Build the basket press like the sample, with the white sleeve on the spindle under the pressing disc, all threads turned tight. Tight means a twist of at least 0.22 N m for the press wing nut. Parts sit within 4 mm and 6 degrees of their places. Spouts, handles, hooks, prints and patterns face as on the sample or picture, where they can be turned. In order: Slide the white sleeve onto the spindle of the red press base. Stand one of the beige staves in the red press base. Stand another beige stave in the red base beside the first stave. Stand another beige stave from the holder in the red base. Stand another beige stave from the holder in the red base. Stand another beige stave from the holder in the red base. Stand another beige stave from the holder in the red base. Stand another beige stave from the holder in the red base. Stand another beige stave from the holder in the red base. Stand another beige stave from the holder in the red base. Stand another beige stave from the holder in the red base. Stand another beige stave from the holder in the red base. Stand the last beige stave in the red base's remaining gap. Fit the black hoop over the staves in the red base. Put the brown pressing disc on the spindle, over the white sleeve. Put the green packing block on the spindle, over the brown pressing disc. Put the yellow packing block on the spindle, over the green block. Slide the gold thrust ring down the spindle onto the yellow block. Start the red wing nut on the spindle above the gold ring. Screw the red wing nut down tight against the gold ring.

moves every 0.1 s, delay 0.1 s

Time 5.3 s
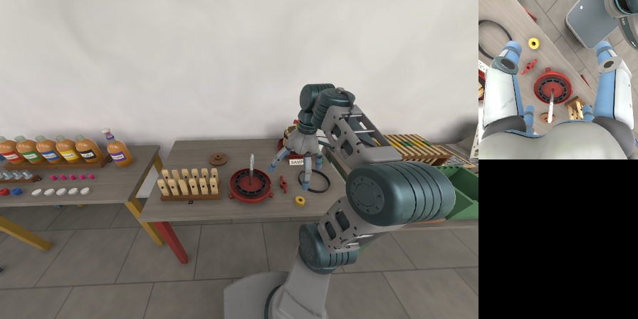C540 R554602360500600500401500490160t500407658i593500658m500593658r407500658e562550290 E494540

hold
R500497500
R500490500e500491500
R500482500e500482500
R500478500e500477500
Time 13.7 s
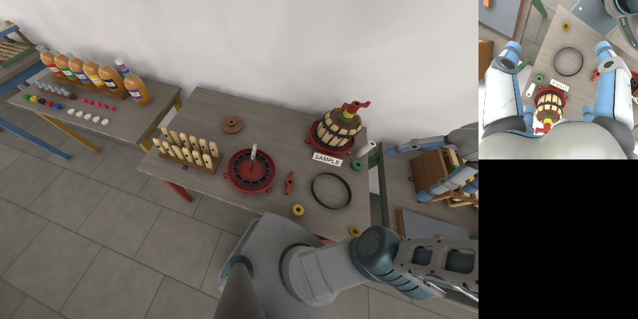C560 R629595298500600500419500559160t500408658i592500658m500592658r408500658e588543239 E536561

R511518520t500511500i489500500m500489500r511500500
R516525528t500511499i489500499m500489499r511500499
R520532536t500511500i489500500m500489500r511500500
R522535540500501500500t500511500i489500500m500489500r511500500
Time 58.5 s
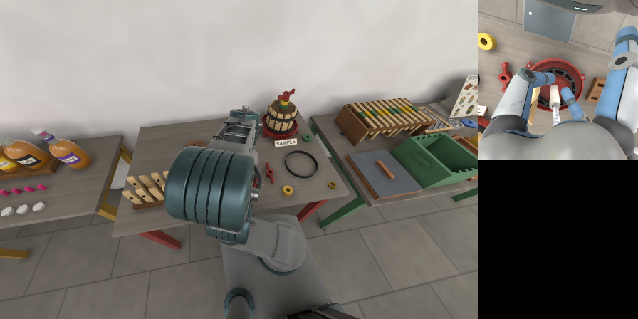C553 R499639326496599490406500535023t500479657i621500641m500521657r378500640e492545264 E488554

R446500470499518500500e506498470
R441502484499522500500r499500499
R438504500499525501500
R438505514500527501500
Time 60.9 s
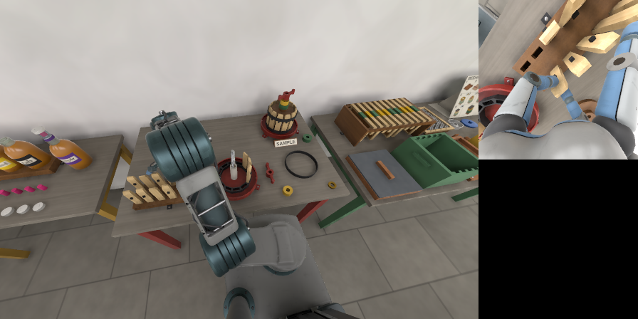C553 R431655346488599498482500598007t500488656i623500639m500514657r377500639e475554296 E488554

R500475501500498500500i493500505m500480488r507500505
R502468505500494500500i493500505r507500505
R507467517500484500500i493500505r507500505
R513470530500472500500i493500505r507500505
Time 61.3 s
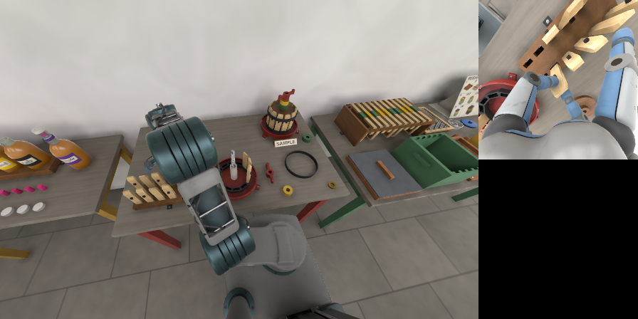C553 R431645347488599498478500598006t500489656i614500646m500514656r386500646e477552295 E488554

R520476542500461500500i493500505r507500505
R526482546500453499500i493500504r507500504
R530489545499449499500
R532494541499448500500e506513538
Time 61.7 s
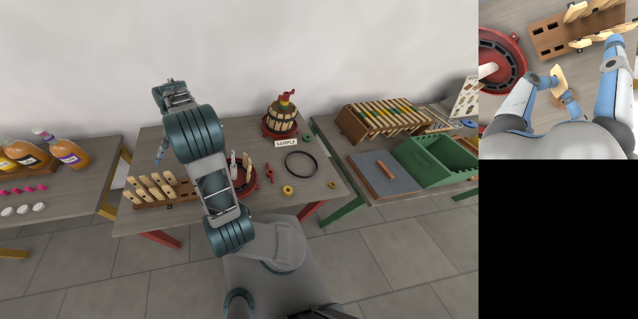C553 R439634362492599493432500573006t500489656i606500652m500514656r394500652e480553307 E488554

R535498536500449500500i496500502r504500502
R537500531500449500500i495500502r504500502
R537502525500451500500
R537504521501454500500i496500502r503500501e508495510
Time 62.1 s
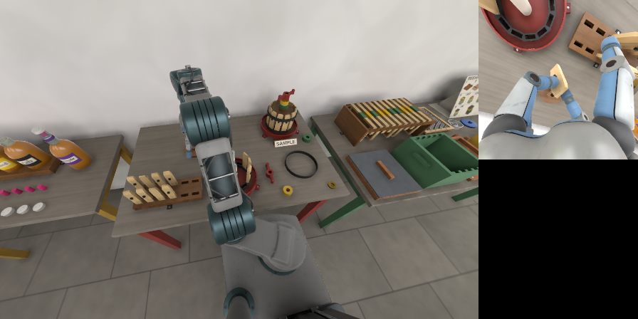C553 R454633378499599488400500506006t500489656i601500654m500514656r399500654e482558321 E488554

R541504515501453500500e514488506
R549505511501450499500r502500501
R555506503501451499500
R557506494501453499500
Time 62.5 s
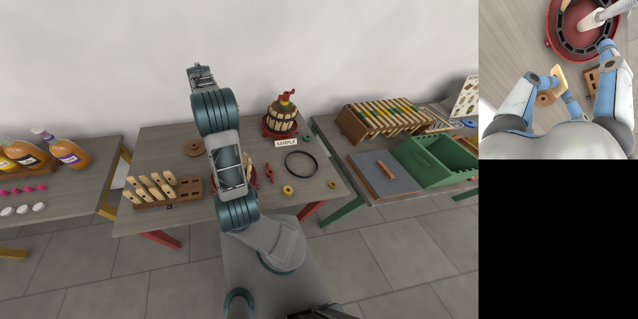C553 R472635385506599490420499440006t500489656i598500656m500514656r402500655e488555324 E488554

R552506485500463499500
R544506479500476499500
R531506476500487499500
R521505476
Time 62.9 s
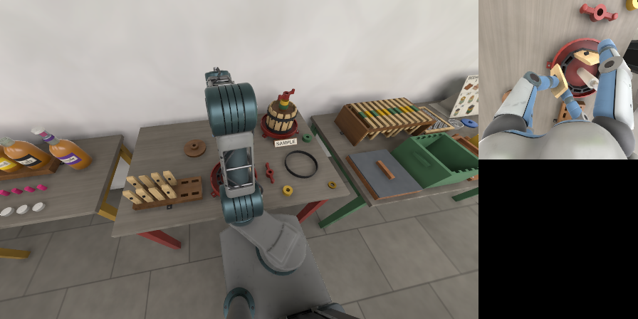C553 R494637381510599495462499408006t500489656i597500656m500514656r402500656e497548317 E488554

R512504481
R506503487
R502501493
hold
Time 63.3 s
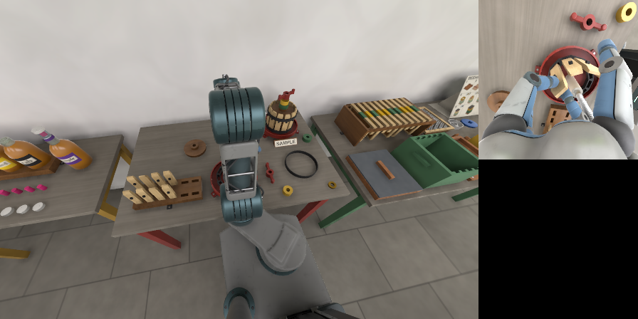C553 R500639373511599496466500406006t500489656i597500656m500514656r402500656e499546310 E488554

R500500500
hold
hold
R500503500
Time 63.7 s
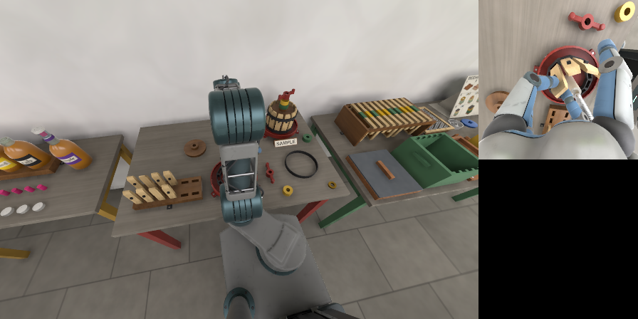C553 R500639372511599496466500406006t500489656i597500656m500514656r402500656e499546309 E488554

R500506500
R500510500
R500512500
R500513500
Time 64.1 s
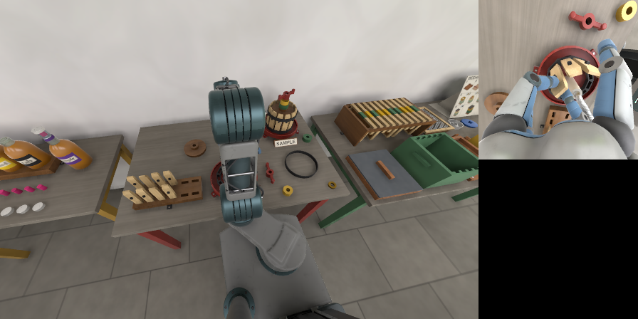C553 R500642372511599496466500406006t500489656i597500656m500514656r402500656e499546310 E488554

R500514500e496503506
R500513500
R500510500
R501505500
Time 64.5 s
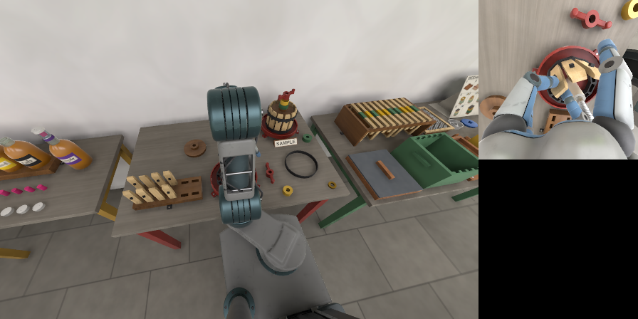C553 R500648372511599495466499406006t500489656i597500656m500514656r402500656e498547313 E488554

hold
hold
R500501500
Rt500511494m500481489
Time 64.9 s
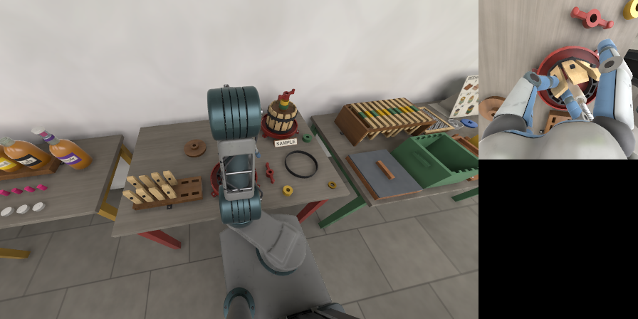C553 R500649372511599496466500406006t500489656i597500656m500514656r402500656e498547313 E488554

Rt500505498m500491496
R500500500t500499500m500501500
Rt500497500m500503500
R500499500t500496500m500504500
R500495500t500496500m500504500
R500489500t500496500i503500498r497500498
R497481500500503500500t500496500i515500492r486500492
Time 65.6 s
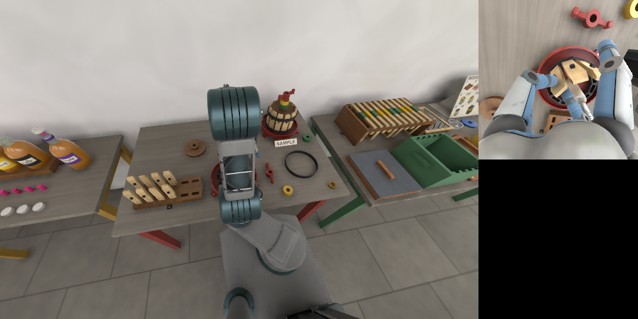C553 R500647372511599496466500406016t500484657i597500656m500518657r402500656e498547312 E488554

R493473499500507500500t500497501i518500489r483500490
R481471495500516500500t500497501m500501501r483500489
R465473489499525500500i511500492r486500489
R453479482499535500500i510500492r490500492
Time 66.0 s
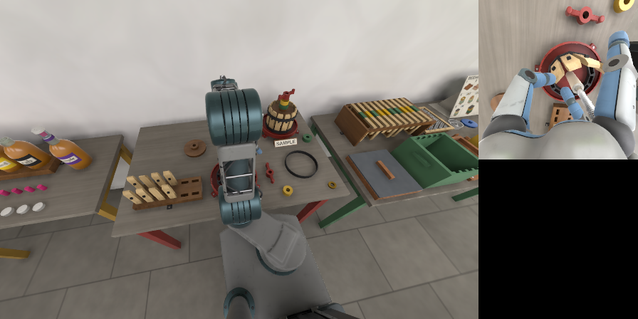C553 R496638371510599495455500411021t500480657i613500647m500520657r387500647e497546308 E488554

R447485476500543500500i508500493m500501500r493500494
R447491471500548500500
R449495469500551500500
R452498468499552501500r499500499
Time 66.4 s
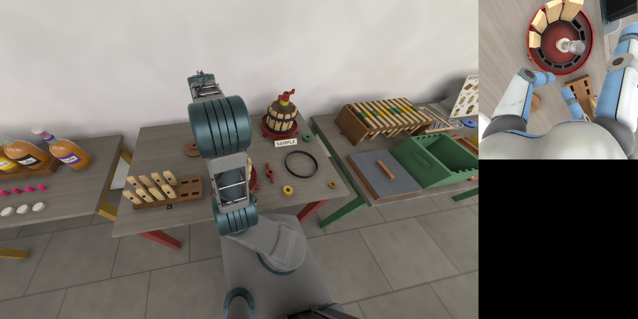C553 R472631360505599490409501460023t500479658i623500639m500521657r377500639e490547300 E488554

R454500468500553501500i501500499
R454502467500553501500
R453505466500553501500
R452508465500552502500
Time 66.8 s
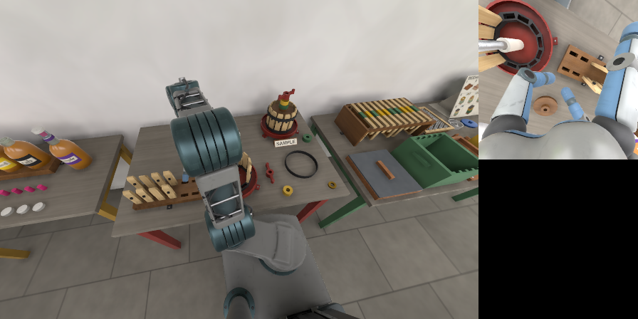C553 R455631348498599489403501526023t500479658i624500639m500521657r376500638e487547293 E488554

R451512465500551502500
R452516467499547502500e485504481
R453522471499542501500
R461527478500534501500
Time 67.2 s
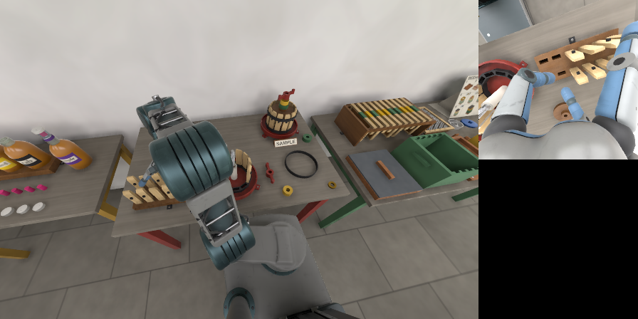C553 R432636332490599494452500588023t500479658i624500638m500521657r376500638e480548283 E488554

R472531487501525501500
R485532494501515501500
R494530498500506501500t500503500m500498500
R499523500t500505500m500495500
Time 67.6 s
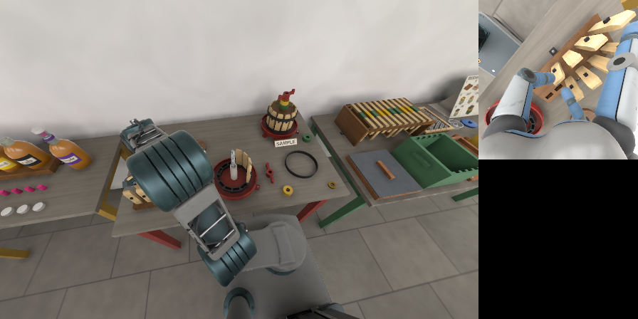C553 R422647327489599498481500598023t500479658i624500638m500521657r376500638e475550283 E488554

R501515501t500505500
R501508500t500505500m500495500
Rt500505500m500495500
R500500500t500505500m500495500
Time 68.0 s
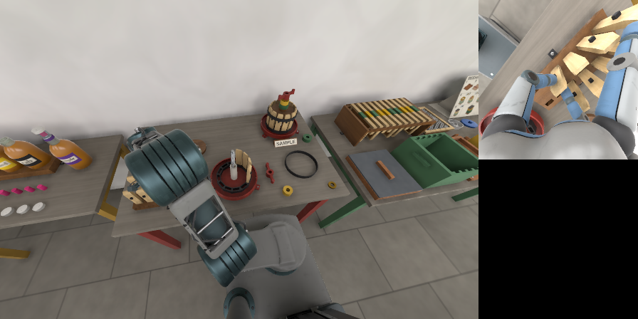C553 R421655327488599498482500598013t500484658i624500638m500517657r376500638e473552285 E488554

Rt500502499m500499499
Rt500506496i499500501m500490494r502500502
R500495500t500511493i496500504m500482489r504500504
R500489500t500514492i493500506m500477486r507500506
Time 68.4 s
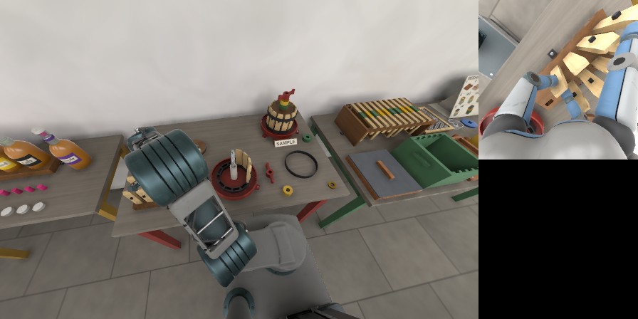C553 R421655327488599498482500598009t500487657i624500638m500515657r376500638e473552285 E488554

R501478500i493500506r507500505
R502469500i493500506r507500505
R511467501i493500505r507500505
R524471503i493500505r507500505
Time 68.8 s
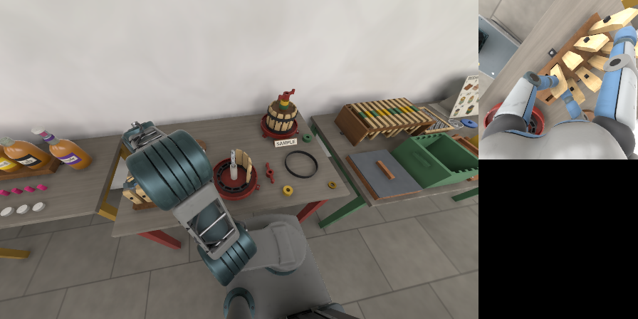C553 R422646327488599498482500598006t500488657i616500645m500513657r384500645e476550283 E488554

R539478506500499500500i494500504r507500505
R551484508500497500500i493500504r507500505
R558490508499494499500i494500504r507500504
R561493509499491499500i494500503r508500504
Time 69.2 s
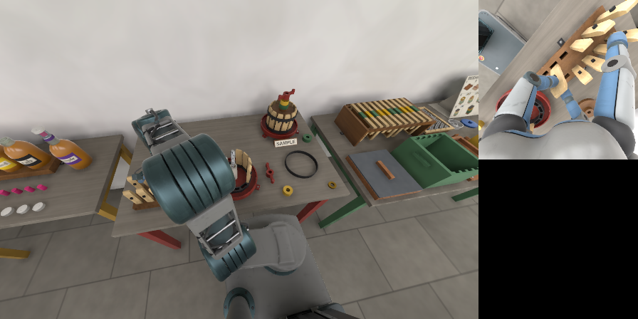C553 R440636329487599498479499598006t500488657i607500651m500513657r393500651e488545275 E488554

R561496509500488499500i495500503r506500503
R561498507500486499500r506500503
R562499505500486499500i496500502
R562501503499485499500
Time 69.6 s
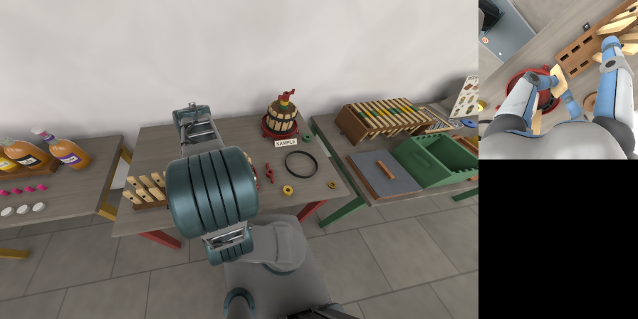C553 R462634332488599496465499594006t500488657i602500654m500513657r400500654e493544272 E488554

R561503501499485499500
R560506500500486499500
R555507501500488499500i498500501
R548508503500491499500
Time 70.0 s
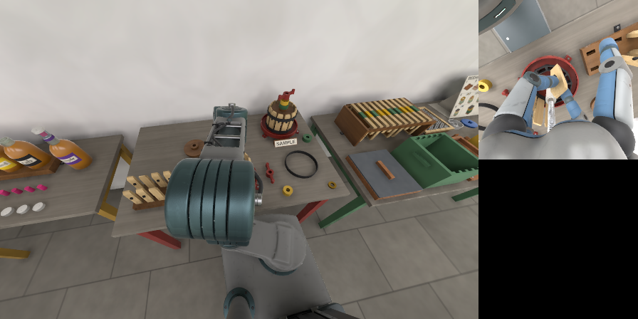C553 R491636333489599494444499583006t500488657i599500655m500513657r402500656e493545271 E488554

R538509508499493498500
R527508513499495498500
R516506515500497499500
R508503512
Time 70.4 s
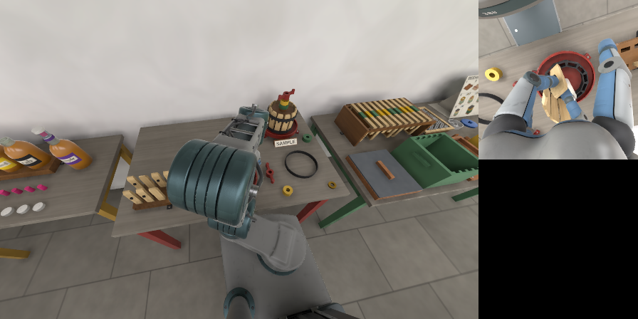C553 R504639336490599492437500578006t500488657i598500656m500513657r402500656e494545277 E488554

R504501506
hold
hold
hold
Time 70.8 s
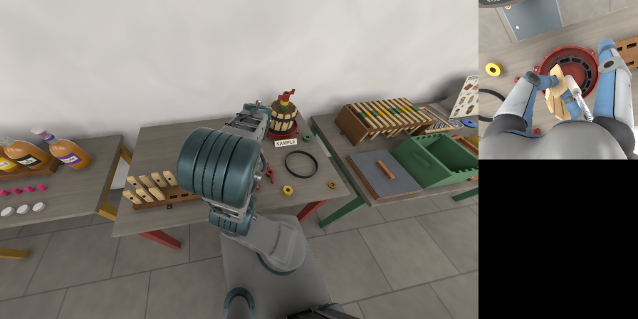C553 R506640339490599492436500577006t500488657i598500656m500513657r402500656e495545281 E488554

R499504501
R499508501
R500511500500499500500
R500512500
R500514500
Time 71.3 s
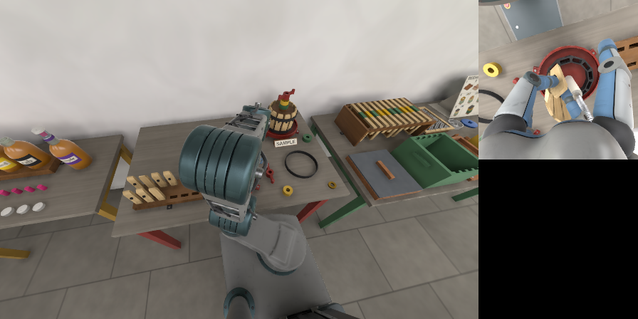C553 R506643339491599492436500576006t500488657i598500656m500513657r402500656e496545283 E488554

R500514500
R501512500
R500509500
R500504500
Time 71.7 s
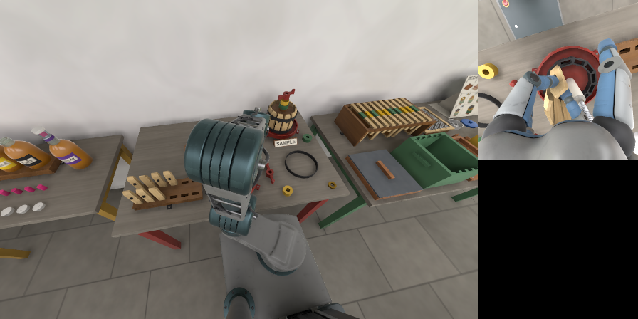C553 R506649339490599492436500576006t500488657i598500656m500513657r402500656e497544286 E488554

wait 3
Rt500506496m500489494
Rt500499500m500499500
R500499500t500498500m500502500
R500498500t500496500m500504500
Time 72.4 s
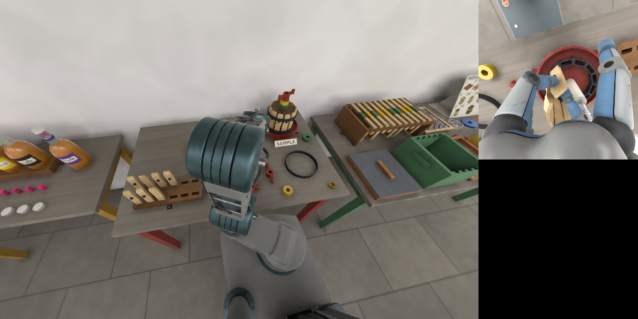C553 R506649339491599492436500576008t500487657i598500656m500513657r402500656e497544286 E488554

R500493500t500494500i507500496m500506500r493500496
R500487500t500494500i515500491m500506500r483500490
R497479496t500496501i518500488m500504501r482500489
R493473491500499499500i514500490r483500489
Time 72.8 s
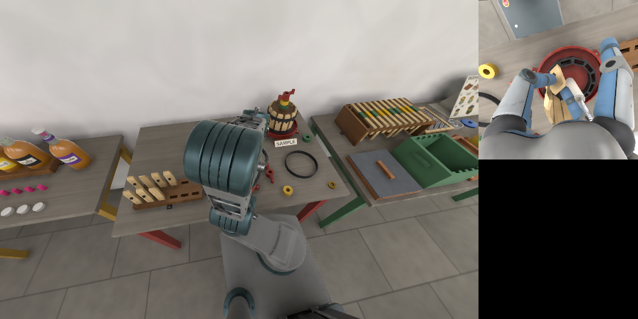C553 R506646339491599493436500576019t500481657i604500653m500519657r396500652e496544284 E488554

R483467482502493497500i512500491r489500492
R473464474505485495500i509500493r492500493e490503445
R462463470506474495500i507500495
R454465472505465496500r497500497
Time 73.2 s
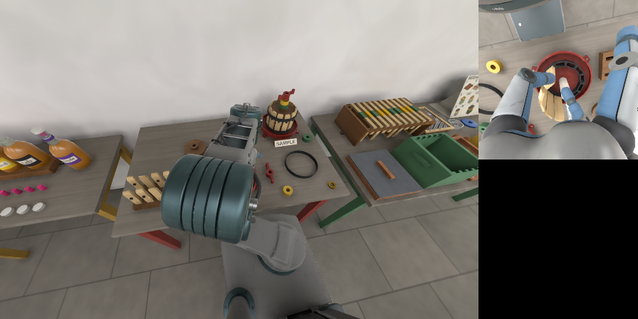C553 R498631331497600497425499566023t500479658i621500640m500521658r378500640e492546261 E488554

R449471481503457498500
R444477488501452499500
R440485496500449500500
R438494505499447500500
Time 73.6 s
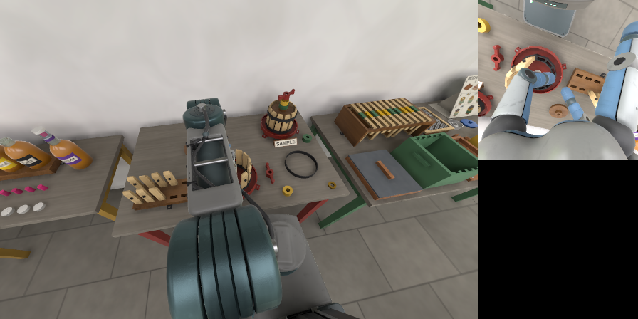C553 R479620323501600501401500517023t500479658i624500638m500521658r376500638e498547254 E488554

R439504514499446500500e485495538
R441512519499446501500e477497542
R444519522500446501500e473501544
R447525526500447502500e470504544
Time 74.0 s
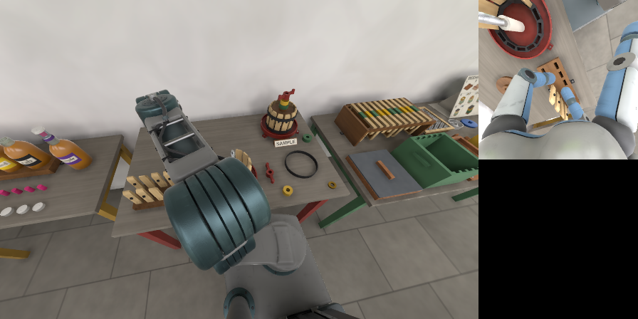C553 R453620327501600500418501443023t500479658i624500638m500521658r376500638e493544269 E488554

R450531527501450504500
R453535526502453506500
R460537524502460508500
R466537521501468508500
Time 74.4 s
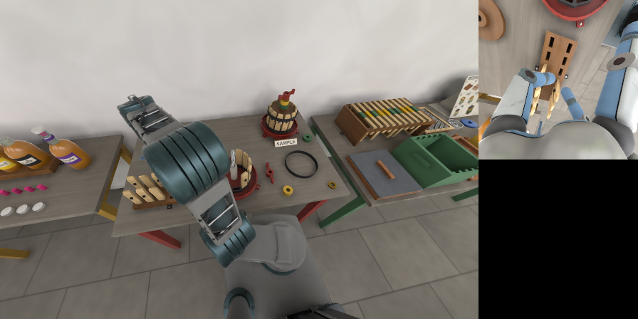C553 R429634338497600500486500401023t500479658i624500638m500521658r376500638e478548290 E488554

R474533516500477507500
R481529511500485505500
R490527507500492504500
R497526503t500505500m500494500
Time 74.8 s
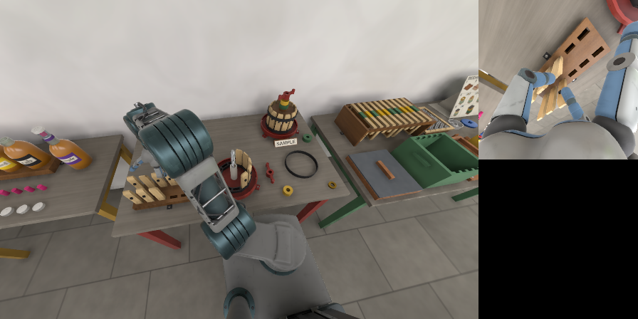C553 R419647343489599498517500401023t500479658i624500638m500521658r376500638e472552300 E488554

R501521502
R501513501t500505500m500494500
R501506501t500506500m500494500
Rt500505500m500494500
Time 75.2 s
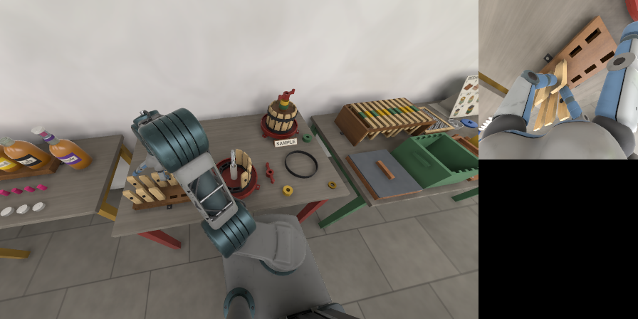C553 R418654344488599498518500402012t500484658i624500638m500515658r376500638e471554302 E488554

R501500500t500502499m500498499
Rt500505496i499500501m500490494r502500502
R500500500t500511493i496500504m500482489r505500505
R500493500t500515491i493500506m500477485r507500506
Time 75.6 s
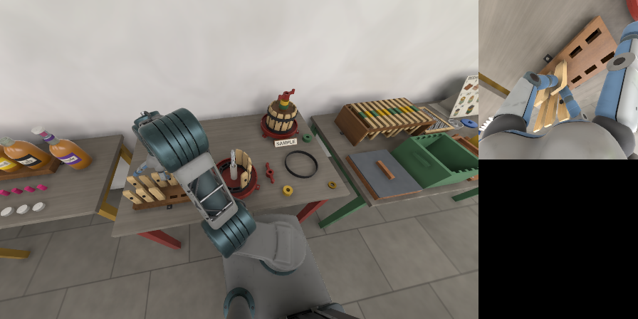C553 R418654344488599498517500402009t500486658i624500639m500514658r376500638e471554302 E488554

R500485500t500514492i493500506m500478486r507500506
R502475501500503500500i493500506r507500505
R505468503500509500500i493500505r507500505
R515466508500522500500i493500505r507500505
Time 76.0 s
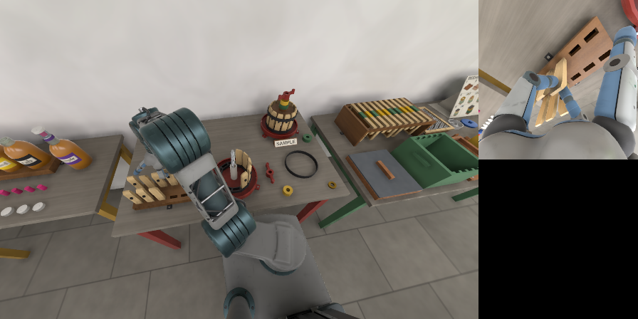C553 R419647344488599498514500401006t500487656i615500646m500512657r385500646e474551299 E488554

R527469512500534500500r507500505e517491483
R537477515500544500500i494500504r507500505e517492482
R541484514500550499500i494500504r507500504e516493484
R541491514499552499500e513495487
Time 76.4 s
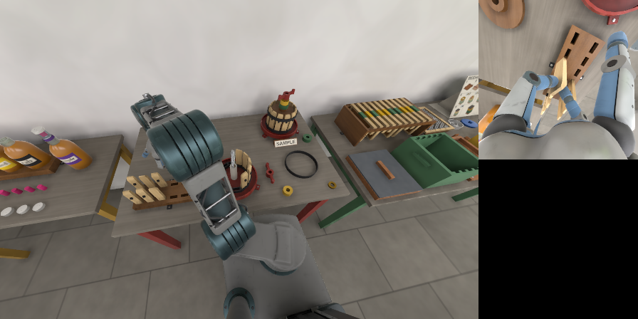C553 R431635350488599505462500408006t500487656i608500650m500512657r393500651e482548292 E488554

R540496513499552500500
R538500512500552500500r504500502
R537502513500552499500
R536503513500552499500i501500499r504500502
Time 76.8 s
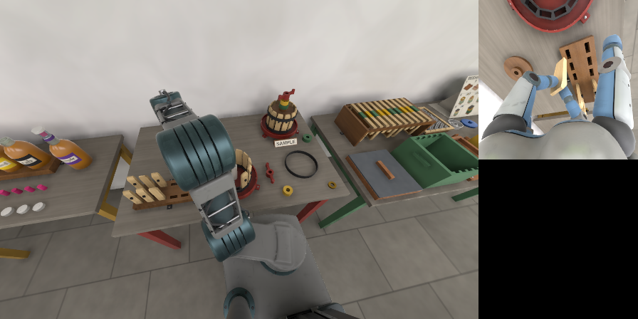C553 R448634355494599511408499460006t500487656i605500653m500512657r398500654e485546289 E488554

R536504514500553499500
R536505515500553500500
R536506516500552500500i497500501r502500501
R537506518500551500500
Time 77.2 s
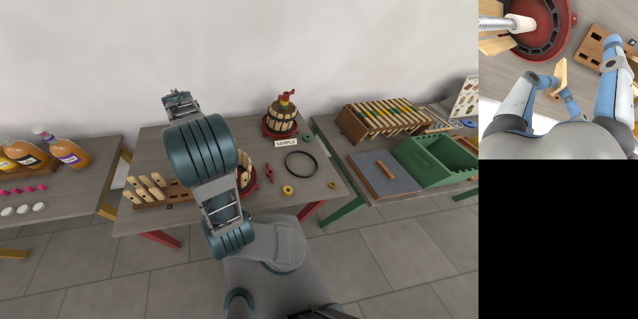C553 R461635361503599512404500527006t500487656i606500652m500512657r401500655e486547291 E488554

R537506520500550499500i495500502
R537505521500546499500i495500503e501507522
R536505520500540500500e502508521
R531504515501531500500e505505517
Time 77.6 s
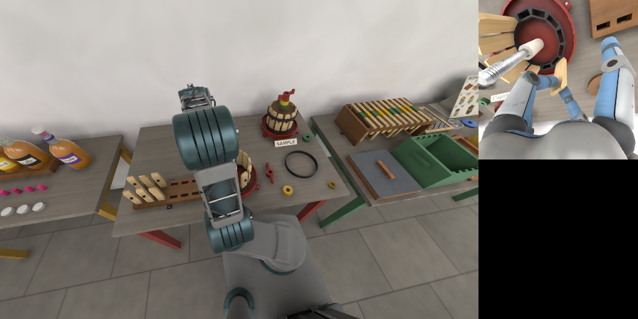C553 R479638369511599506452500588006t500487656i600500655m500512657r402500656e487549301 E488554

R527503510500523500500
R519502505500514500500
R512501501500507500500
R505500499501503499500
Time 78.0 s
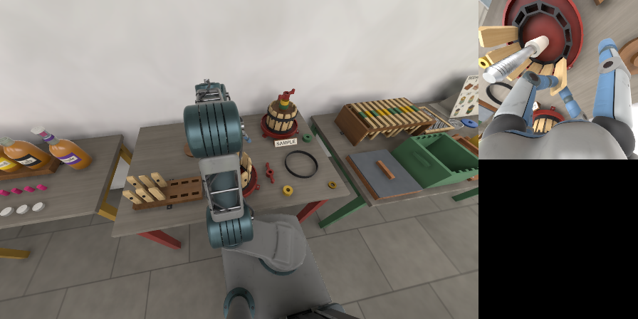C553 R489639373512599502481500598006t500487656i598500656m500512657r402500656e489550305 E488554

hold
R500500499500500500500
hold
hold
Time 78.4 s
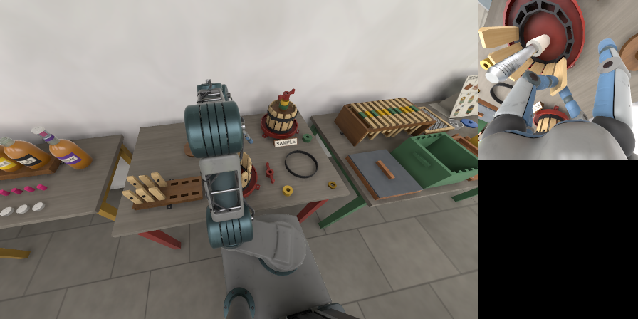C553 R490639373512599503483500598006t500487656i598500656m500512657r402500656e490550304 E488554

R500504501
R500507501
R501510501
R501512500
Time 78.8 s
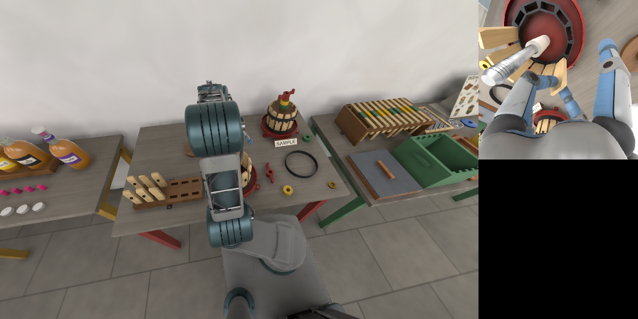C553 R490641373512599502482500598006t500487656i598500656m500512657r402500656e489550305 E488554

R500513500
R500514500
R500512500
R500508500
